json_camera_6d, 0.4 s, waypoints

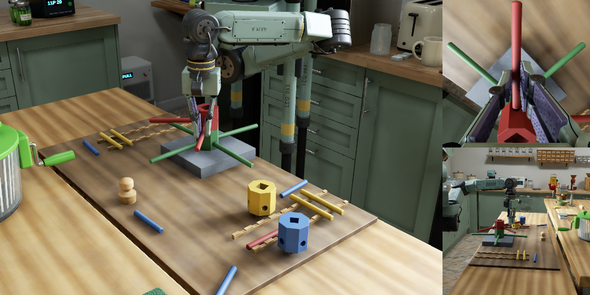R -45 -45 1245, 0 90 43, -99 -5 10, 11. Base. Camera 621, -1 -90 -43
{"arm": {"position": [-0.045, -0.045, 1.245], "rotation": [-0.111, 0.424, -0.899, -0.994, -0.046, 0.101], "gripper": 0.011}, "base": [0.000, 0.000, 0.000]}

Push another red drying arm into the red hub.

{"arm": {"position": [-0.044, -0.049, 1.254], "rotation": [-0.116, 0.424, -0.898, -0.993, -0.041, 0.108], "gripper": 0.006}, "base": [0.000, 0.000, 0.000]}
